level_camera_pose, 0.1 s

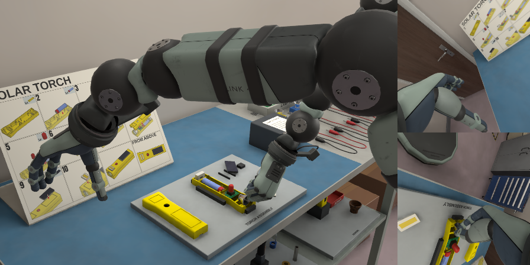R 133 554 855, -51 70 49, -19 46 -87, 0, tips 12 35 105, 14 46 106, 5 38 54, -8 35 49. L -176 360 562, 0 100 0, 93 0 -38, 81, tips 13 10 103, 18 -89 104, 3 -89 105, -11 -90 102. Base. Camera 602, 1 43 90, 100 -3 0
R533638464449570549481546413000t500500500i500500500m500500500r500500500 L456590391500600500593500462081t500500500i500500500m500500500r500500500 B500500500

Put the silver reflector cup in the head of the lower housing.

R533639464t501508497i501492497
